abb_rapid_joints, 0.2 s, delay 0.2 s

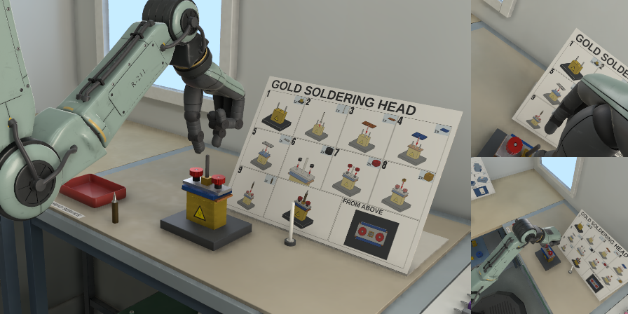R joints -14 3 123 0 -89 5, 549 136 1042, 0 5 -100, 99 17 1, 14, tips 19 33 149, 20 80 150, 8 52 90, -13 48 80. Torso joints 786. Camera -101 -682 1360, 63 71 -32, 76 -65 4
MoveAbsJ [-13.7,3.5,122.9,-0.4,-88.7,4.8], vmax, fine, tool0;
g_MoveTo 13.8;
Set_thumb [19.1,33.2,148.5];
Set_index [20.2,80.0,150.3];
Set_middle [8.2,52.2,89.6];
Set_ring [-13.5,48.4,79.6];
Set_torso [786.5];

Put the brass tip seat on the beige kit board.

MoveAbsJ [-13.6,2.4,121.2,-0.7,-85.6,4.7], vmax, fine, tool0;
g_MoveTo 13.9;
Set_thumb [19.2,33.1,148.6];
Set_index [20.0,79.8,150.2];
Set_middle [7.4,52.3,89.9];
Set_ring [-13.5,48.3,79.7];
